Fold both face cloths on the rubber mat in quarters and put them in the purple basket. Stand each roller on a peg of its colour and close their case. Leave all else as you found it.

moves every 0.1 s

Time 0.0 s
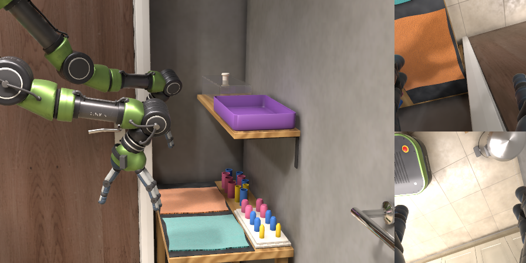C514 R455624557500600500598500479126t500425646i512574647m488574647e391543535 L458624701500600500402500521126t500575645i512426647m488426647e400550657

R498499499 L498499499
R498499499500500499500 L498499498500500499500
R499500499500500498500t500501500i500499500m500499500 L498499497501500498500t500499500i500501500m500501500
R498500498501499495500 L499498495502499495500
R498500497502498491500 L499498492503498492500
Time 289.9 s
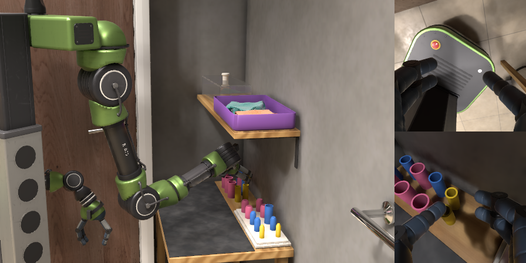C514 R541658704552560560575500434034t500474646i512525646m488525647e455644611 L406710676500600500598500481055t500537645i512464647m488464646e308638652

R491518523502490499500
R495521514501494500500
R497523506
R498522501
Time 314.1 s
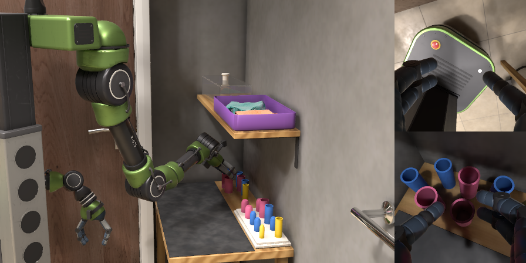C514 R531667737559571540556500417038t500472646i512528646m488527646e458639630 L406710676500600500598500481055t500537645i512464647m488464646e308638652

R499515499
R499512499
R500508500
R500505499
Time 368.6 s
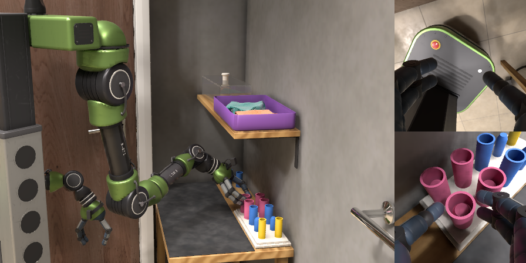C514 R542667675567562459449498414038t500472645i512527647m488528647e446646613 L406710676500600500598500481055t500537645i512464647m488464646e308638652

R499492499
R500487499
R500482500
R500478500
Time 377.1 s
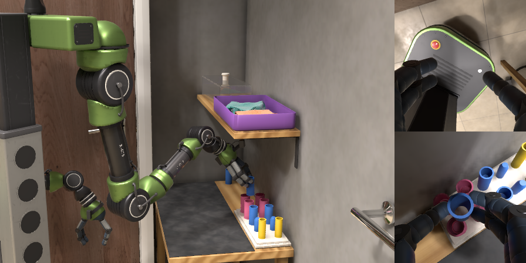C514 R545649668565573477464503407021t500480645i512519646m488519647e447646609 L406710676500600500598500481055t500537645i512464647m488464646e308638652

R508499451500514499500
R510500451499514499500
R512500452500514500500
R517501456500514500500
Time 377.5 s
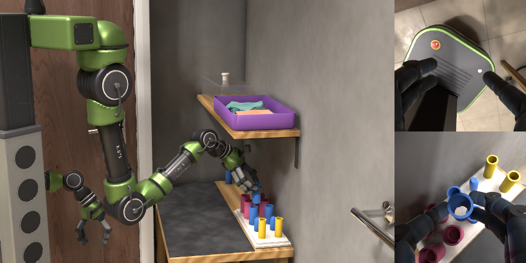C514 R548649651561572467449503414021t500480645i512519646m488519647e445647606 L406710676500600500598500481055t500537645i512464647m488464646e308638652

R520502461500514500500
R524504471499512500500
R525505480499510500500
R522507489
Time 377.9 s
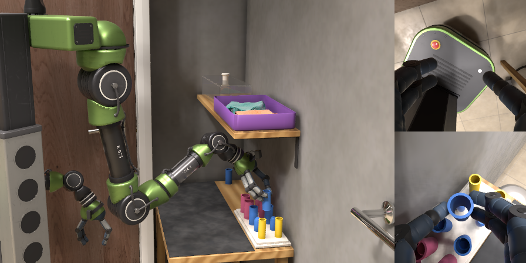C514 R556651640555573459437503422021t500480645i512519646m488519647e448646606 L406710676500600500598500481055t500537645i512464647m488464646e308638652

R518508493500503499500
R511507497
R507506499
hold
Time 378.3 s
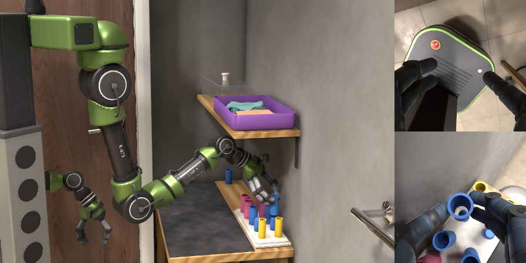C514 R561654638554572457435503424021t500480645i512519646m488519647e451646607 L406710676500600500598500481055t500537645i512464647m488464646e308638652

hold
hold
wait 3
R498499500
hold
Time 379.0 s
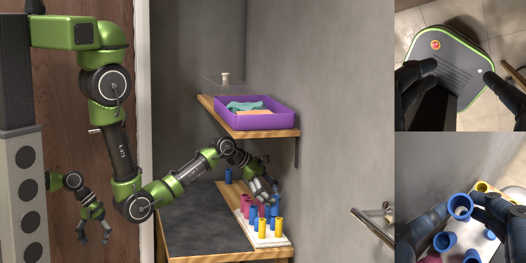C514 R561654638554572457435503424021t500480645i512519646m488519647e451646607 L406710676500600500598500481055t500537645i512464647m488464646e308638652

hold
Rt500508498i500492497
hold
hold
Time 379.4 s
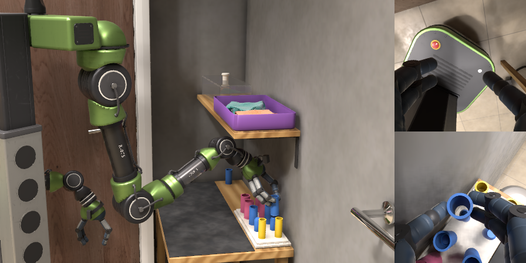C514 R561654638554572457435503424021t500480645i512518646m488519647e451646607 L406710676500600500598500481055t500537645i512464647m488464646e308638652

R499499499500500501500
R499499499500500502500
R500499499499499504500
R500500499499498505500
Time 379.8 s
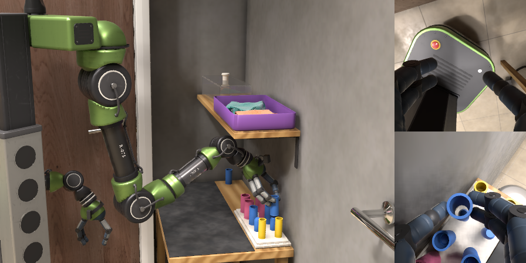C514 R561654638552574457436501424021t500479645i512518646m488519647e452646608 L406710676500600500598500481055t500537645i512464647m488464646e308638652

R500503499499497505500
R499507498499498505500
R499513498
R499516499
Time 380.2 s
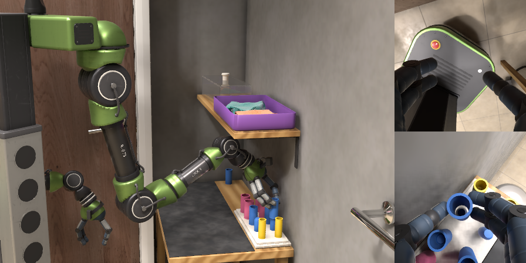C514 R561657638549576457437497422021t500479645i512518646m488519647e453645608 L406710676500600500598500481055t500537645i512464647m488464646e308638652

R499519499
R499519499
R499517499
R499515500
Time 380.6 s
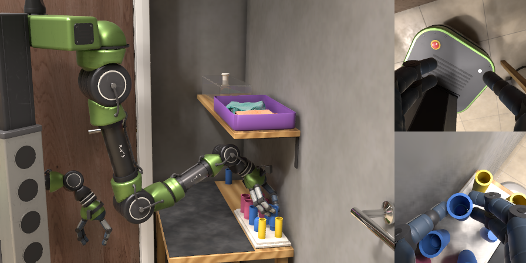C514 R561664638549576457437497422021t500479645i512518646m488519647e451646607 L406710676500600500598500481055t500537645i512464647m488464646e308638652

R499511500
R499508500
hold
hold
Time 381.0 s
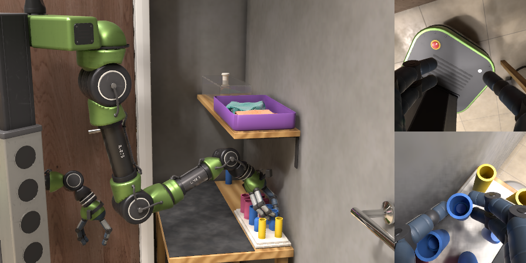C514 R561666638549576457437497422021t500479645i512518646m488519647e450646607 L406710676500600500598500481055t500537645i512464647m488464646e308638652

hold
Rt500507498i500495499m500494498
Rt500502500i500498500m500498500
Rt500499500i500501500m500501500
Rt500498500i500502500m500502500
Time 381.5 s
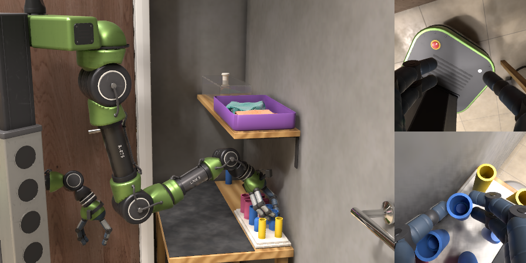C514 R561666638549576457437497422024t500478646i512519646m488520647e450646607 L406710676500600500598500481055t500537645i512464647m488464646e308638652

Rt500497500i500503500m500503500
Rt500496500i500504500m500504500
Rm500505500
Ri500503500
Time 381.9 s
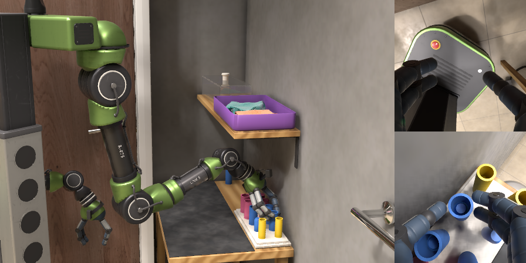C514 R561666638549576457437497422032t500474646i512523646m488524647e450646607 L406710676500600500598500481055t500537645i512464647m488464646e308638652

Rm500502500
Ri500502500m500500499
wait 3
R499498499
R499496499
R499492499
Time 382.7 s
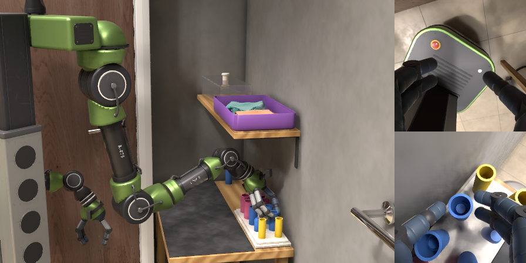C514 R561666638549576457437497422034t500474646i512525647m488525646e450646607 L406710676500600500598500481055t500537645i512464647m488464646e308638652

R499487499
R499482500
R499479501500499500500
R498477506501497499500
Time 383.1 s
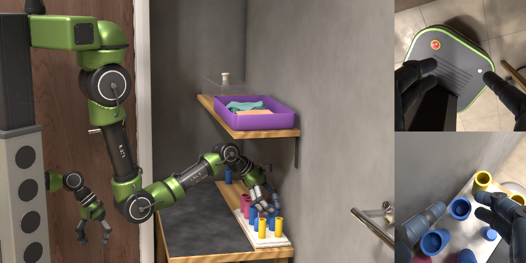C514 R561661638549576457437497422034t500474646i512525647m488525646e452646607 L406710676500600500598500481055t500537645i512464647m488464646e308638652

R496477512501494499500
R493481523501490498500
R491486532501487498500
R489491539501484497500
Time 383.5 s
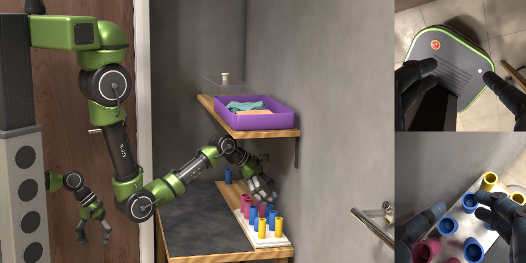C514 R559655645555575463446499416034t500474646i512525647m488525646e452645608 L406710676500600500598500481055t500537645i512464647m488464646e308638652

R488494542501483498500
R488497544501483500500
R488498545501483502500
R489499545501483503500
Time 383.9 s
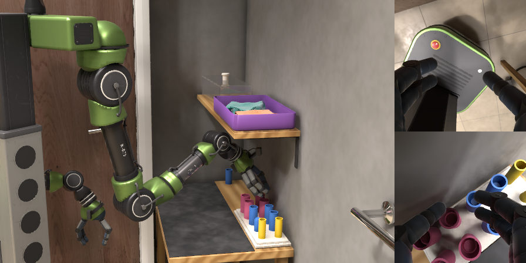C514 R556653660561575476463500407034t500474646i512525647m488525646e452645610 L406710676500600500598500481055t500537645i512464647m488464646e308638652

R488499545501482504500i500501500m500501500
R488499545501482504500
R488499545501482503500
R488500545501482503500
